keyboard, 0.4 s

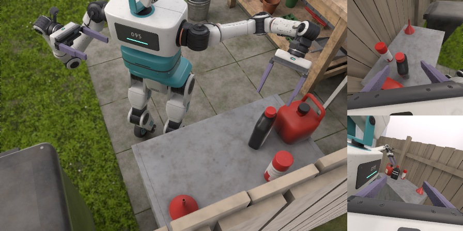R -331 788 849, 89 7 -46, -44 -20 -88, 128. L 363 882 667, -39 73 -56, -82 1 58, 110. Camera 1121, -2 83 55, 100 2 0

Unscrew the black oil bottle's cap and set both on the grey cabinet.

L> d15 f17 s5 i3 q1 l1
